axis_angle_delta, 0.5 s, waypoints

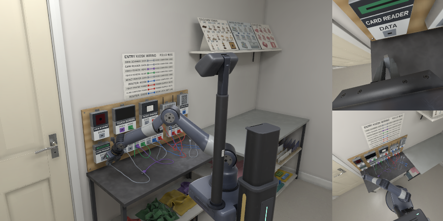R 553 509 96, 54 23 -81, 38 -92 -1, 15. Base. Camera -828 842 820, 85 -46 -27, -48 -88 0

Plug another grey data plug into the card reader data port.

position: 5.1 -0.2 0.2; rotation: 0.00 -0.01 -1.00 7.1; gripper: 0.0
